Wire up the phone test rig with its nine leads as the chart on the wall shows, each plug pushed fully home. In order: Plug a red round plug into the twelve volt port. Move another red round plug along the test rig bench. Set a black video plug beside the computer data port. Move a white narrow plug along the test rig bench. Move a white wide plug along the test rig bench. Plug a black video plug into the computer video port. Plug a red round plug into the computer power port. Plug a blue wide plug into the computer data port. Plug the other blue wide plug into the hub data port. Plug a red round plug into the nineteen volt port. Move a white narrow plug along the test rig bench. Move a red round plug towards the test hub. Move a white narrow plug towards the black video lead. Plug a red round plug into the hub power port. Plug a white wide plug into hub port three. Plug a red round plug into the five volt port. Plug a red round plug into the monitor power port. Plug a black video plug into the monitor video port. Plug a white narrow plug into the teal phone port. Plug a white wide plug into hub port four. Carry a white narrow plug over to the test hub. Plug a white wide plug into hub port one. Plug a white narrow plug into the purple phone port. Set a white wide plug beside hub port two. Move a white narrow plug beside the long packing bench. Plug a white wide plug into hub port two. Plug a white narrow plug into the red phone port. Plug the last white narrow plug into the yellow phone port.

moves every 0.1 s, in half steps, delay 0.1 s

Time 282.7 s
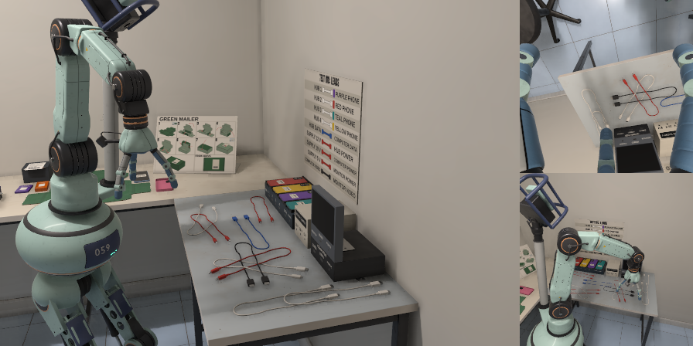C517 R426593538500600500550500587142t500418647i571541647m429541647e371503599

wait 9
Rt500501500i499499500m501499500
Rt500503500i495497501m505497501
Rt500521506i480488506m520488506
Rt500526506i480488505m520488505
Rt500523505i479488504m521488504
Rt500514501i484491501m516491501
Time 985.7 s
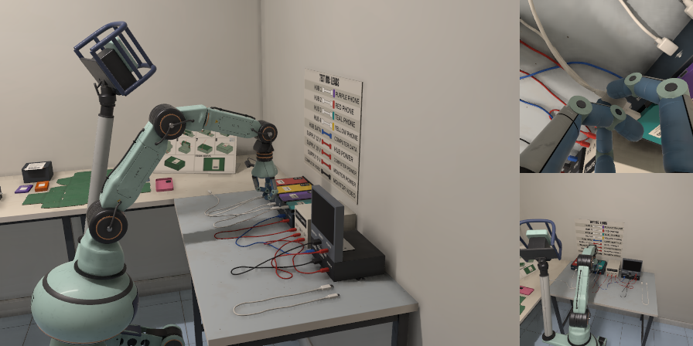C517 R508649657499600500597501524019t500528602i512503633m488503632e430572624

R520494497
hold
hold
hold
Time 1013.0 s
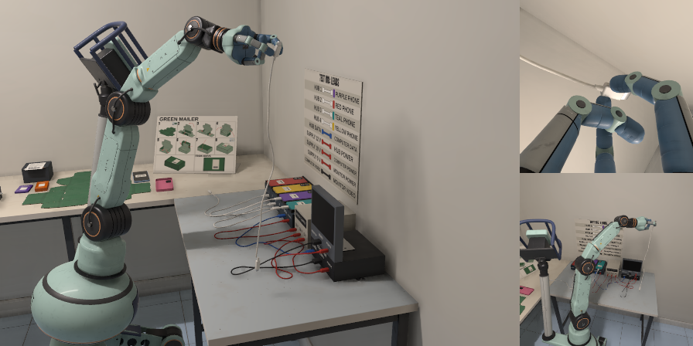C517 R509511537573518434513402488022t500528600i514505642m486504641e403556605

hold
hold
hold
hold
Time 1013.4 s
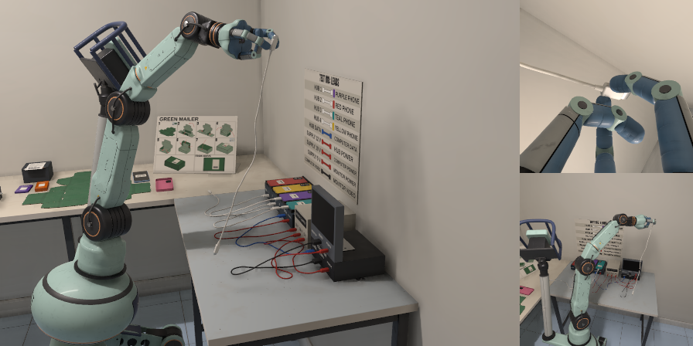C517 R509510537573517434513402488022t500528600i514505642m486504641e403556605

hold
hold
hold
hold
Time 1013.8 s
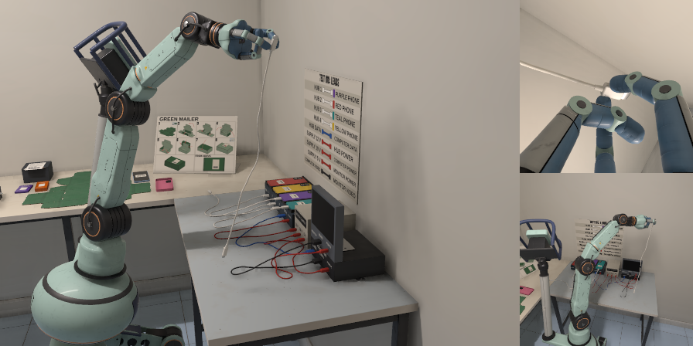C517 R509510537573517434513402488022t500528600i514505642m486504641e403556605

hold
hold
hold
hold
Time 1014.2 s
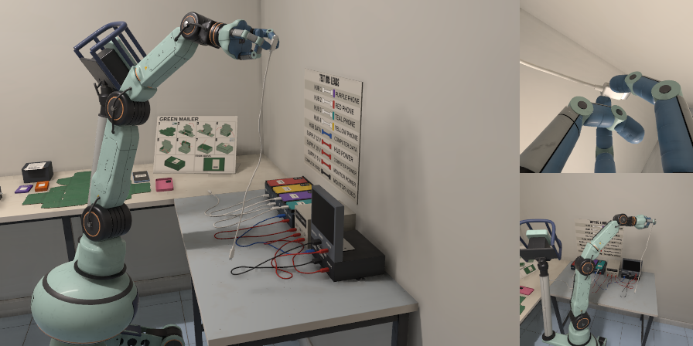C517 R509510537573517434513402488022t500528600i514505642m486504641e403556605

hold
hold
hold
hold
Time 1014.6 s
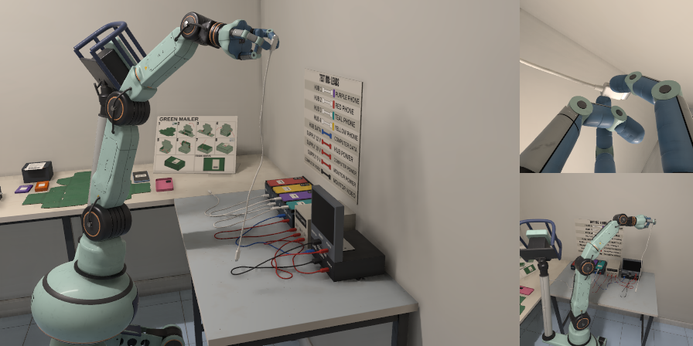C517 R509510537573517434513402488022t500528600i514505642m486504641e403556605

hold
hold
hold
hold
